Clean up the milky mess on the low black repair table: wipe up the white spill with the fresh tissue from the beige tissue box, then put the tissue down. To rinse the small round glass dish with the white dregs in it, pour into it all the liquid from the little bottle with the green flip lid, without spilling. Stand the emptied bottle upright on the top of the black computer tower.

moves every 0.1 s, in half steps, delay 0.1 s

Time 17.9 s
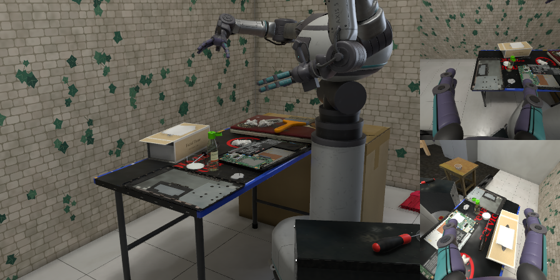C516 R500535610473549417404477518083t500450596i508549597m492549597e566521654 L533544485427538556563509577083t500550596i508451597m492451597e562474476

hold
R495506497497504498500t500504500i500496500m500496500
R486518493493510495500t500507500i500493500m500493500
R475536487487520494500t500510500i500490500m500490500
R465554483482530490500t500511500i500490500m500490500
R460562484480538486500t500509500i500489500m500489500
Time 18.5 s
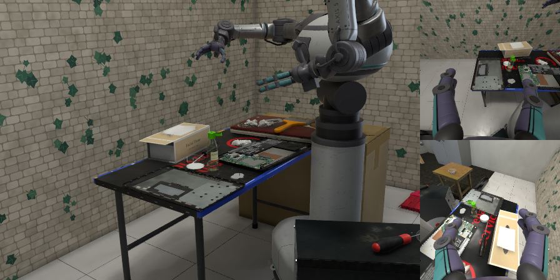C516 R496541608466544417406483530071t500458596i508541597m492541597e565521654 L533544485427538556563509577083t500550596i508451597m492451597e562474476

R459562486483542486500t500507500i500489500m500489500
R463560487486544485500t500505500i500496500m500496500
R468554487489546485500t500505500i500496500m500496500
R469548488491546482500t500501500i500499500m500499500
R472544488494544481500t500507500i500490499m500490499
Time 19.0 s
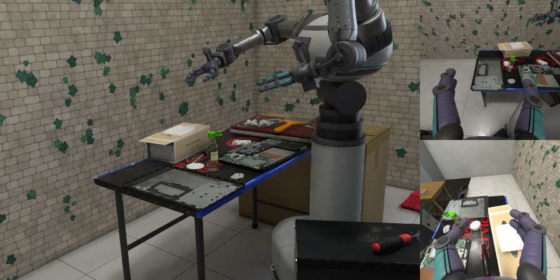C516 R485557604440540430425502566052t500468597i508531597m492531597e560519653 L533544485427538556563509577083t500550596i508451597m492451597e562474476

R475540487496544481500t500498500i500499500m500499500
R479538488499542477500t500501500i500499500m500499500
R482534487500540476500t500504500i500498500m500498500
R484532489504540473500t500502500i500501500m500501500
R488532489505540472500
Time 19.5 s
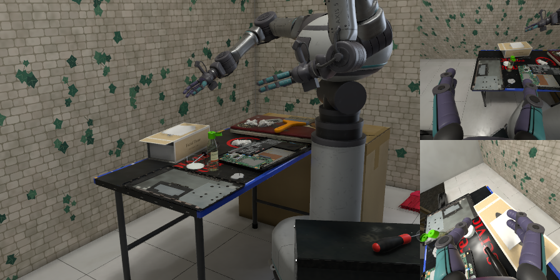C516 R479568601428553456458516589044t500471597i508526597m492526597e550517648 L533544485427538556563509577083t500550596i508451597m492451597e562474476

R490530493508540471500
R492530494511538471500
R491526496511536471500
R492524497511536471500
R494522498511538471500
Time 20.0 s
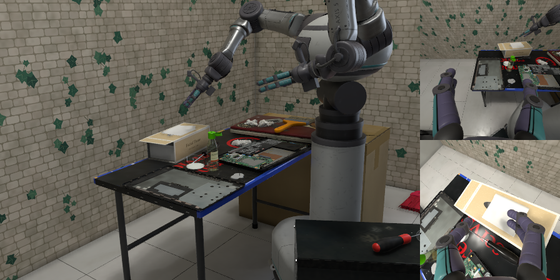C516 R476576600435575487497515599045t500471597i508528597m492528597e536508636 L533544485427538556563509577083t500550596i508451597m492451597e562474476

R497518498511538471500e461480434
R498516499511538471500
R501516496509536470500
R505514493508536471500
R507510490505530475500
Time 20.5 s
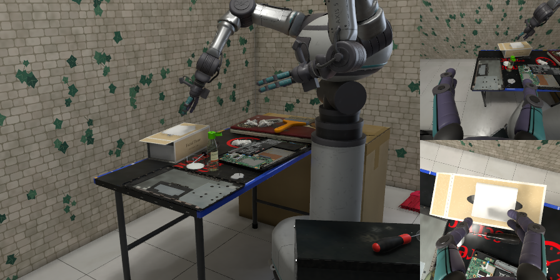C516 R476581600458590514533501594046t500471597i508528597m492528597e526503618 L533544485427538556563509577083t500550596i508451597m492451597e562474476

R508506491502522480500
R505504496501512488500
hold
R500500500500502500500
hold
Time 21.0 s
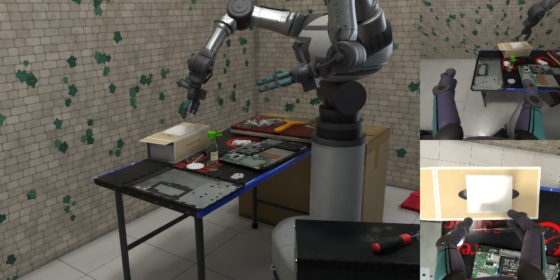C516 R478583599472594520546494589046t500471597i508528597m492528597e523504613 L533544485427538556563509577083t500550596i508451597m492451597e562474476

hold
R500504500
R498512503
R494524505
R490536508
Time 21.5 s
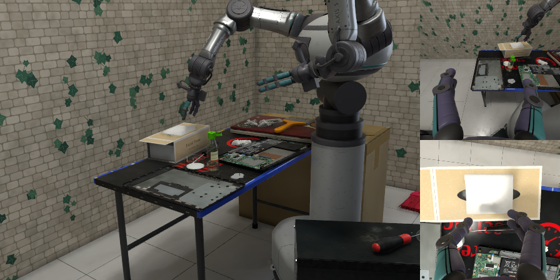C516 R477585599472594520546494589046t500471597i508528597m492528597e523505613 L533544485427538556563509577083t500550596i508451597m492451597e562474476

R489540509
R490540508
R492534504
R495526504
R496518502
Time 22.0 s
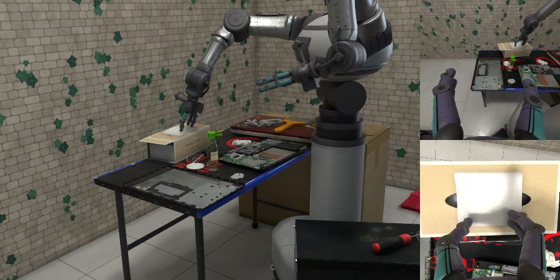C516 R475595601472594520546494589046t500471597i508528597m492528597e521514611 L533544485427538556563509577083t500550596i508451597m492451597e562474476

R499510502
R500506500
Rt500499500
Rt500501500i500498500m500498500
Rt500505500i500495500m500495500
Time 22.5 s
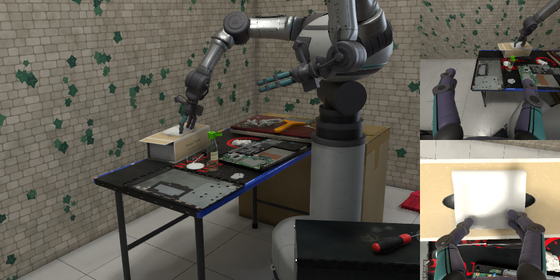C516 R474596601472594520546495589045t500472596i508528597m492529597e520516610 L533544485427538556563509577083t500550596i508451597m492451597e562474476

hold
Ri500495500
Rt500505500i500495500m500495500
Ri500495500
Rt500505500i500495500m500495500
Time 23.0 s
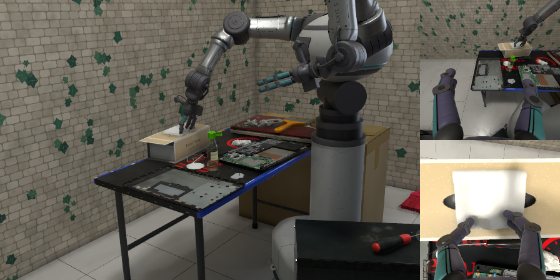C516 R474596601471594520546495589040t500474596i508522597m492527597e520516610 L533544485427538556563509577083t500550596i508451597m492451597e562474476

Rt500505500i500494500m500495500
Rt500505500i500494500
Rt500505500i500494500m500495500
Rt500505500i500494500m500495500
Rt500505500i500494500
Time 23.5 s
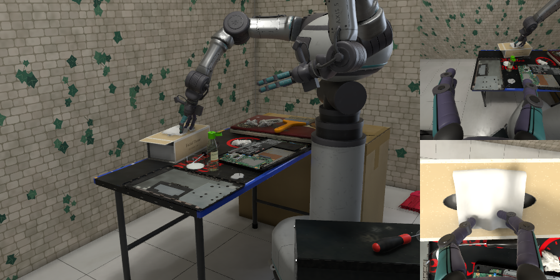C516 R474596601471594520546495589033t500476596i508514597m492525597e520516610 L533544485427538556563509577083t500550596i508451597m492451597e562474476

Rt500506499i500494499m500495500
Ri500494499
Rt500505500i500494500m500495500
Rt500505500
Ri500495500
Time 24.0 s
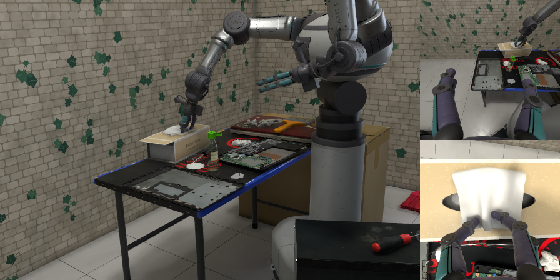C516 R474596601472594520546495589023t500481596i508506597m492524596e520516610 L533544485427538556563509577083t500550596i508451597m492451597e562474476

Rt500505500i500494500
Rt500505500i500494500m500495500
Rt500505500i500494500m500500501
Rt500505500
Rt500505500
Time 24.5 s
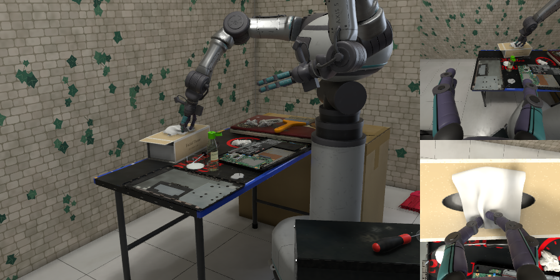C516 R474596601472594521546494589014t500486596i508499598m492524596e520516610 L533544485427538556563509577083t500550596i508451597m492451597e562474476

Rt500505500
Rt500505500
Rt500505500
Rt500506500
Rt500506500
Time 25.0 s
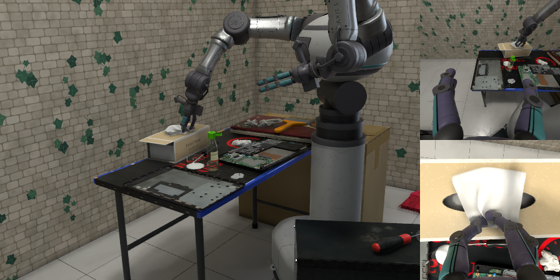C516 R474596601472594521546494589010t500491597i508499598m492524597e520516610 L533544485427538556563509577083t500550596i508451597m492451597e562474476

Rt500507499
Rt500507497i500494496m500496499
Rt500514493i500487493m500489498
Rt500520487i500482488m500483496
Rt500520487i500480488m500483496
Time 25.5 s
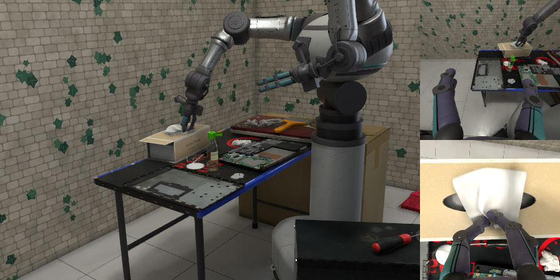C516 R474596601472594520546495589006t500494596i508501598m492521596e520516610 L533544485427538556563509577083t500550596i508451597m492451597e562474476

Rt500519487
Rt500518488
hold
hold
hold
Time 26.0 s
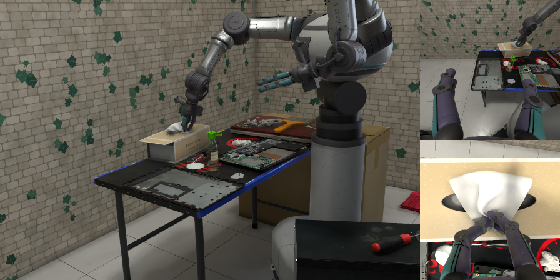C516 R474597601472594520546495589000t500498595i508502599m492509593e520516610 L533544485427538556563509577083t500550596i508451597m492451597e562474476

hold
Ri500480487
hold
hold
hold
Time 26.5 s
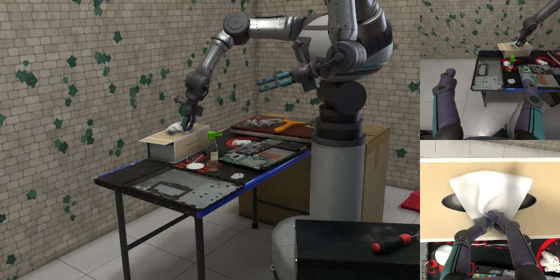C516 R474597601472594520546495589000t500498595i508502598m492509593e520516610 L533544485427538556563509577083t500550596i508451597m492451597e562474476

hold
hold
hold
hold
hold
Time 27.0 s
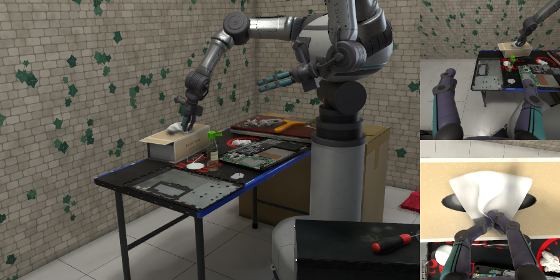C516 R474597601472594520546495589000t500498595i508502598m492509593e520516610 L533544485427538556563509577083t500550596i508451597m492451597e562474476

R502500501
R503488499
R505472496500498500500
R515454489500492500500t500512493i500484491m500501501
R525444481498486499500t500507497i500488494m500505502
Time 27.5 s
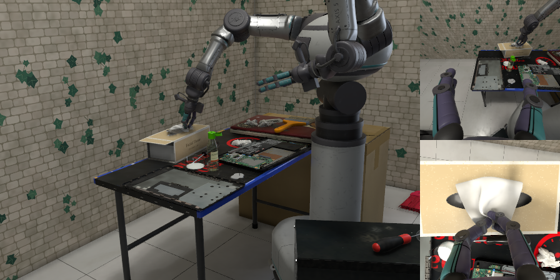C516 R475593600472594520545495589000t500498595i508502598m492509593e521514611 L533544485427538556563509577083t500550596i508451597m492451597e562474476

R536454476498478499500
R544474472498470499500
R547492471498464499500
R548504473497462501500i500487494
R550510474497464501500t500507496
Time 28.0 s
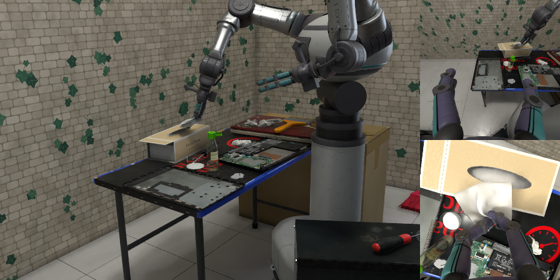C516 R485585593468594511520496598000t500499595i508502599m492513595e524503614 L533544485427538556563509577083t500550596i508451597m492451597e562474476

R547512474500464500500
R547510474500462500500
R547510474498462499500
R547512474498462499500
R548512473497462501500
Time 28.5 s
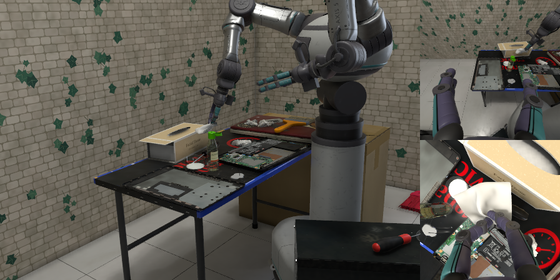C516 R498588586467594498485497599000t500499595i508502599m492514595e525502616 L533544485427538556563509577083t500550596i508451597m492451597e562474476

R548512473497464501500
R547512474498464499500
R545512473498462499500
R544512468498462499500
R543514462498462499500
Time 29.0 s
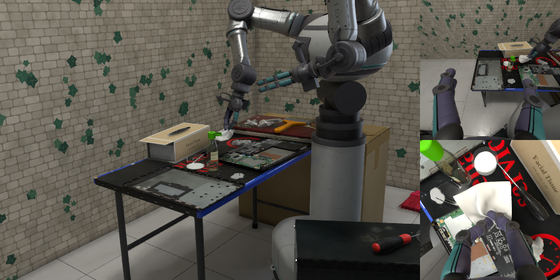C516 R511592578470594485451499587000t500499595i508502599m492514595e524505617 L533544485427538556563509577083t500550596i508451597m492451597e562474476

R540516457498464499500
R532520444499466502500
R523522431499468502500
R508522422498476499500
R492524417498486499500
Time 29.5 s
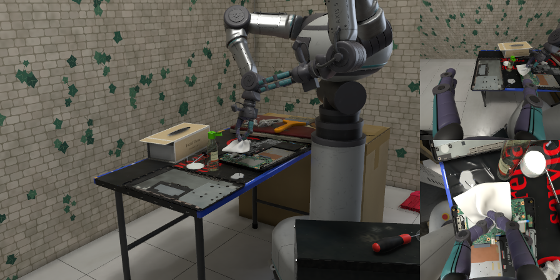C516 R520597562477594475426500568000t500499595i508502599m492514595e520511607 L533544485427538556563509577083t500550596i508451597m492451597e562474476

R480524416500494500500
R477520421500498500500
R480514437
R485510458
R492504480
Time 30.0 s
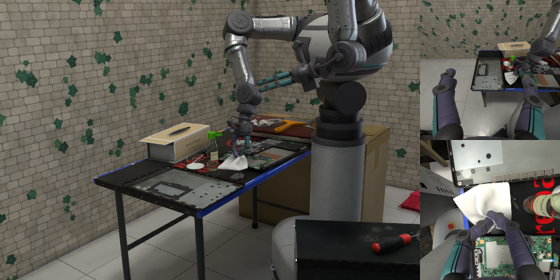C516 R515602542478594474423500564000t500499595i508502599m492514595e519516586 L533544485427538556563509577083t500550596i508451597m492451597e562474476

hold
hold
hold
R500500500
hold
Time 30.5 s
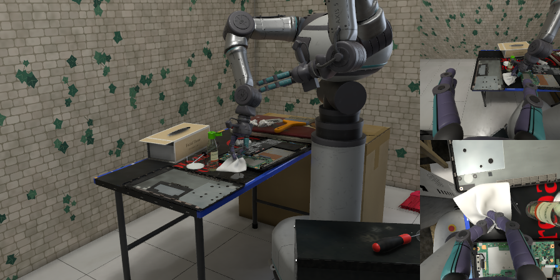C516 R514602541478594474423500564000t500499595i508502599m492514595e519516583 L533544485427538556563509577083t500550596i508451597m492451597e562474476

R502506501
R504518505
R504532508
R506544509
R506548509
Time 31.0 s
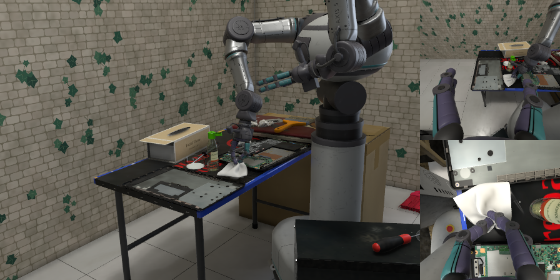C516 R515608542478594474423500564000t500499595i508502599m492514595e519520584 L533544485427538556563509577083t500550596i508451597m492451597e562474476

R505540506
R502526504
R500514500
R500506500
Rt500509495i500486492m500499500
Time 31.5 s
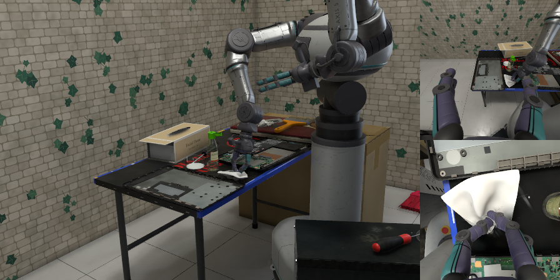C516 R515615543478594474423500564000t500499595i508502599m492513594e520528584 L533544485427538556563509577083t500550596i508451597m492451597e562474476

R501504498t500510494i500485491m500497500
R502504497t500512492i500483490m500496499
R503504495t500514491i500482489m500494499
R509504494t500515490i500480488m500493499
R513502499t500516489i500479487m500493499
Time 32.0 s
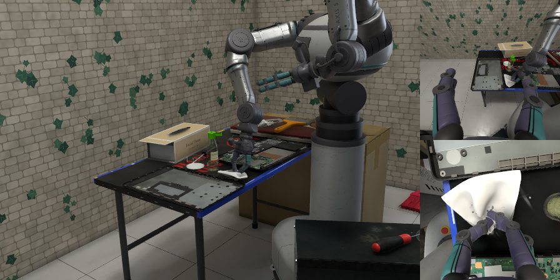C516 R516616543478594474423500564000t500500594i508502599m492512593e520529584 L533544485427538556563509577083t500550596i508451597m492451597e562474476

R513502509
R505502518
R492502521
R479502517
R469502503500500500500
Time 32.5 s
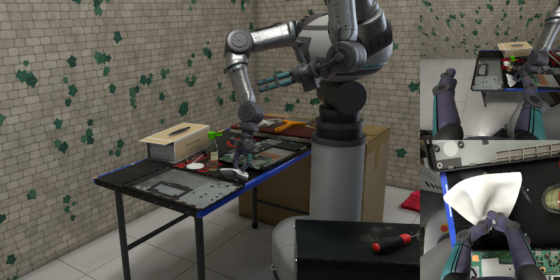C516 R516616546478594474423500564000t500500594i508502598m492509593e519529587 L533544485427538556563509577083t500550596i508451597m492451597e562474476

R470502487
R479502474
R492502465
R508502464
R522502469
